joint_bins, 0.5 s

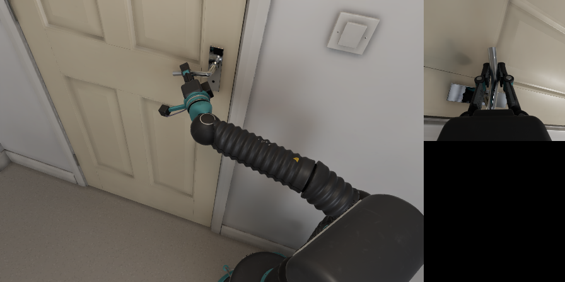R joints -34 -6 94 -93 45 -23, 598 171 1008, 98 -19 7, 2 41 91, 16. Torso joints 59. Camera -57 456 1466, 59 -36 -72, -45 -89 8

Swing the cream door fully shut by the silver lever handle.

126 133 129 86 143 206 0 128
